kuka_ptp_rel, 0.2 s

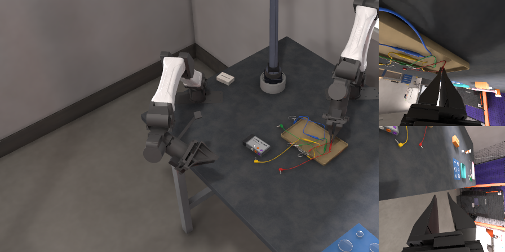R joints -9 41 60 64 34 31, 527 -216 164, 28 80 -53, 36 43 83, 26. L joints 25 -17 147 9 95 7, 332 185 30, 62 -19 -76, 28 96 -1, 4. Camera 1558 -123 1343, -70 -11 -70, -6 99 -9

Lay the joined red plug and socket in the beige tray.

L: PTP_REL {A1 -0.25, A2 0.17, A3 1.09, A4 -1.36, A5 -0.16, A6 -0.03}
L: GRIP(18.6)
